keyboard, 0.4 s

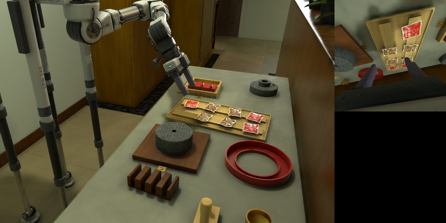R 84 396 936, 48 85 -19, 37 0 93, 78. Base. Camera 522, 1 47 88, 100 -2 0

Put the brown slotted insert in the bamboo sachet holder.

> a32 s89 e1
